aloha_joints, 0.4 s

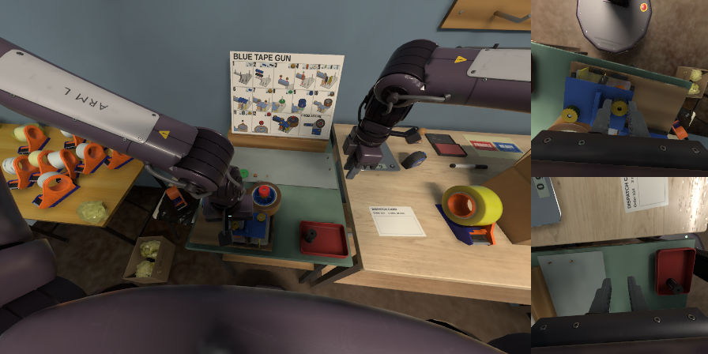R joints 128 39 -125 104 -74 25 60, 484 -207 1033, 0 -1 -100, -100 0 0, 25. L joints 130 29 -127 138 -55 13 -160, 315 112 962, 0 0 -100, -15 99 0, 24. Torso joints 736. Base. Head 6 53. Camera 130 7 1439, 60 6 -80, 10 -100 0
[2.268, 0.499, -2.215, 2.400, -0.961, 0.219, -2.795, 0.22, 2.229, 0.678, -2.187, 1.823, -1.286, 0.434, 1.050, 0.22, 0.736, 0.000, 0.000, 0.000, 0.099, 0.918]

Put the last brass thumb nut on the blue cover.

[2.270, 0.494, -2.219, 2.401, -0.954, 0.220, -2.891, 0.35, 2.230, 0.678, -2.187, 1.823, -1.286, 0.435, 1.049, 0.22, 0.736, 0.000, 0.000, 0.001, 0.101, 0.918]
